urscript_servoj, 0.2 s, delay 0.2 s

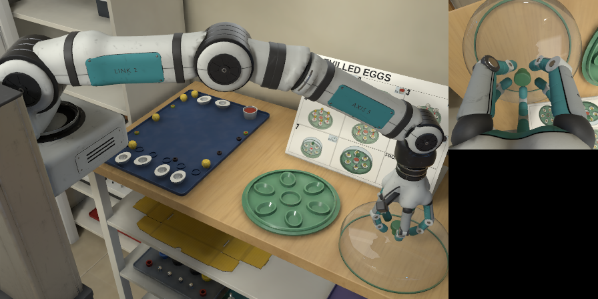R joints 58 79 40 0 61 -81, 446 -617 82, 0 0 -100, 92 39 0, 46, tips 0 -31 147, 29 -10 146, 18 25 146, -18 25 147, -29 -10 147. Torso joints 863. Base. Camera -402 -757 867, 66 47 -58, 56 -83 -4
servoj([1.0117, 1.3833, 0.6958, -0.0004, 1.0626, -1.4151])
rq_move(180)
set_thumb([0.000, -0.031, 0.147])
set_index([0.029, -0.010, 0.146])
set_middle([0.018, 0.025, 0.146])
set_ring([-0.018, 0.025, 0.147])
set_little([-0.029, -0.010, 0.147])
set_torso([0.863])
set_base([0.000, 0.000, 0.0000])

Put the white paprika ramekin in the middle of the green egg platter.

servoj([1.0103, 1.3751, 0.7096, -0.0003, 1.0568, -1.4138])
set_index([0.030, -0.010, 0.147])
set_middle([0.019, 0.024, 0.146])
set_base([0.000, 0.000, 0.0002])
